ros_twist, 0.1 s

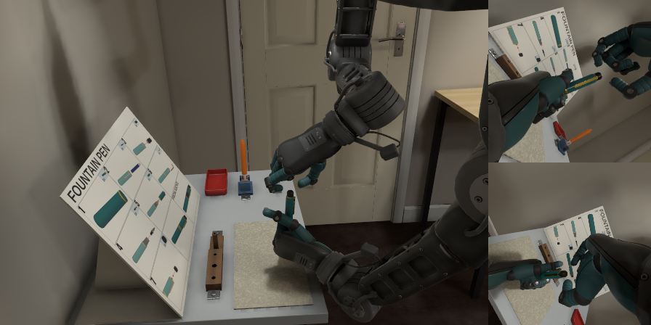R 228 -15 174, 24 -40 -88, 92 37 8, 19, tips 17 23 107, 17 71 108, 6 44 74, -10 40 66. L 229 -63 100, 10 -95 31, -98 -14 -11, 0, tips 54 -100 78, 23 -46 56, 5 -44 52, -12 -42 47. Base. Camera 309 643 559, 0 -90 -44, -100 3 -6

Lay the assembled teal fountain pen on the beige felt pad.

right_twist: {linear: {x: 0.006, y: 0.005, z: 0.008}, angular: {x: -0.50, y: -0.36, z: 0.90}}
right_gripper: {position: 0.019}
right_thumb: {thumb_x: 0.000, thumb_y: 0.000, thumb_z: 0.000}
right_index: {index_x: 0.000, index_y: 0.000, index_z: 0.000}
right_middle: {middle_x: 0.000, middle_y: 0.000, middle_z: 0.000}
right_ring: {ring_x: 0.000, ring_y: 0.000, ring_z: 0.000}
left_twist: {linear: {x: 0.000, y: 0.000, z: 0.000}, angular: {x: 0.00, y: 0.00, z: 0.00}}
left_gripper: {position: 0.000}
left_thumb: {thumb_x: 0.000, thumb_y: 0.000, thumb_z: 0.000}
left_index: {index_x: 0.000, index_y: 0.000, index_z: 0.000}
left_middle: {middle_x: 0.000, middle_y: 0.000, middle_z: 0.000}
left_ring: {ring_x: 0.000, ring_y: 0.000, ring_z: 0.000}
cmd_vel: {linear: {x: 0.000, y: 0.000}, angular: {z: 0.00}}
